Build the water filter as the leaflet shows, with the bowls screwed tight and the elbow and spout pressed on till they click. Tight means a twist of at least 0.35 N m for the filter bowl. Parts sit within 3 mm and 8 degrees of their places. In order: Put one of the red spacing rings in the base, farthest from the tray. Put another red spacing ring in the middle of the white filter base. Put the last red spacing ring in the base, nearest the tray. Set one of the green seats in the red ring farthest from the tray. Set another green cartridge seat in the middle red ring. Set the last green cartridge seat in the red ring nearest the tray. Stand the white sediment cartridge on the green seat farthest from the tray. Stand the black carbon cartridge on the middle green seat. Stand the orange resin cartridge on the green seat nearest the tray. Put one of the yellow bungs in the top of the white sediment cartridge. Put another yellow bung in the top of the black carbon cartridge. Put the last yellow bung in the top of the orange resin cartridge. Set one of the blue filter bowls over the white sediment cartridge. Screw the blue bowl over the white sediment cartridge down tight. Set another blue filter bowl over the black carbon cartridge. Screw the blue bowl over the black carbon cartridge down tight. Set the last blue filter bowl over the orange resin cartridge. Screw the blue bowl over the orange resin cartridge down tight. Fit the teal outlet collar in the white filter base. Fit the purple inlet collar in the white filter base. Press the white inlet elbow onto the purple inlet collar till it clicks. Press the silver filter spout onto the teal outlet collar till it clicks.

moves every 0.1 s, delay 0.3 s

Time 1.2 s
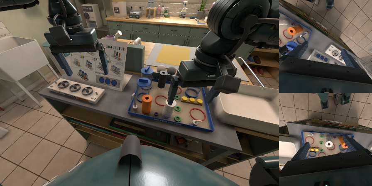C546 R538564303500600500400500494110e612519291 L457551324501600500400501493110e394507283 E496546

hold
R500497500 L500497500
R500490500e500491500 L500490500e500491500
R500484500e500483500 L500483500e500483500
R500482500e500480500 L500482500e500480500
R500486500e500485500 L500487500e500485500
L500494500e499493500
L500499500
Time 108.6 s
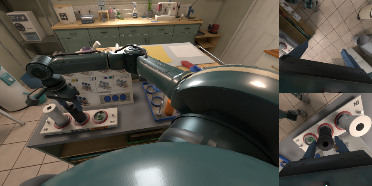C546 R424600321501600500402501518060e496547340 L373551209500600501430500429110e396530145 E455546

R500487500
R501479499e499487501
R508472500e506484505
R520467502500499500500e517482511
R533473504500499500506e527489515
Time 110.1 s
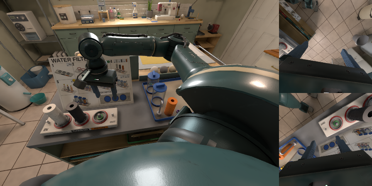C546 R467586327500600500401500513066e534542352 L373551209500600501430501429110e396530145 E455546

R551504506
R551504506499498500500
R551503506
R552503506500499500500
R551503506500498499500
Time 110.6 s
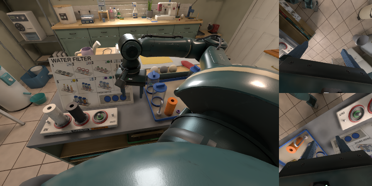C546 R495588330500600501401500510066e565541347 L373551209500600501430501429110e396530145 E455546

R550503506
R550503506500499500500e542491450
R550507506500499500500
R548513506500499500500
R538519505500499500500
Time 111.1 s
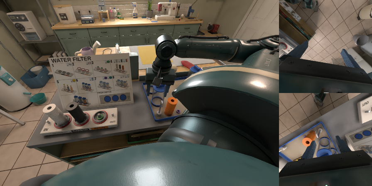C546 R523589334500600500400500507066e595536326 L373551209500600501430501429110e396530145 E455546

R522523503
R510519501
R503509501
hold
hold
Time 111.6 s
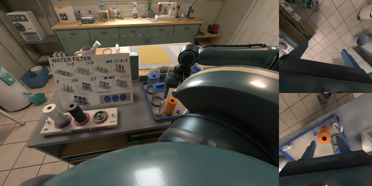C546 R542599336500600499400500505066e609530303 L373551209500600501430501429110e396530145 E455546

R500504500500500499500
R501510501500500498500
R501518501
R501523501e497503507
R501517500
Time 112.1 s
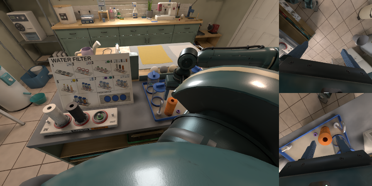C546 R542600336501600500400501505066e609530304 L373551209500600501430500429110e396530145 E455546

R500508500501500500500
hold
hold
hold
R500500500500500500493
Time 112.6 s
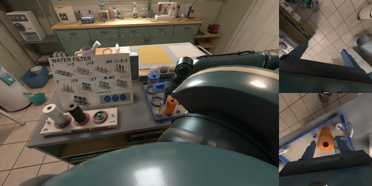C546 R543608337502600500400502505066e608531306 L373551209500600501430500429110e396530145 E455546

hold
R500500500500500500493
hold
R500500500500500500493
hold
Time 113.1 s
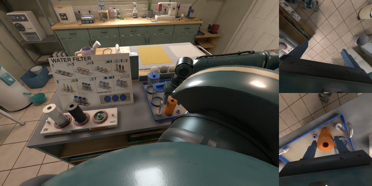C546 R543608336502600500400502505055e608531307 L373551209500600501430500429110e396530145 E455546

R500500500500500500493
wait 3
R500488500
R500474500
R500461500
R500453499e503504492
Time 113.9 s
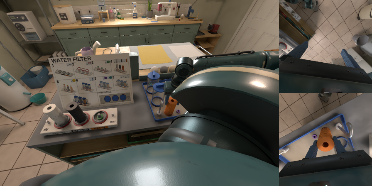C546 R543608336502600500400502505049e608531306 L373551209500600501430500429110e396530145 E455546

R497448499500499500500e502508498
R494449499
R484454498499500500500
R472461496
R460475495
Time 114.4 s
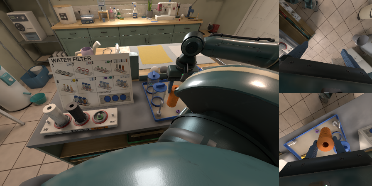C546 R542582336502600501400502505049e609533304 L373551209500600501430500429110e396530145 E455546

R452487495
R449498494
R448504493
R449507494
R449508494
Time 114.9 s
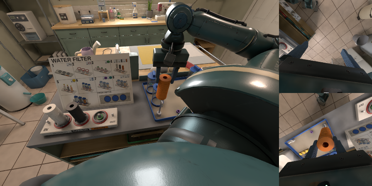C546 R523570334502600500400502505049e597534324 L373551209500600501430500429110e396530145 E455546

R450508494e445506529
R449507494
R449507494
R449508493e446503513
R449508494e451496509
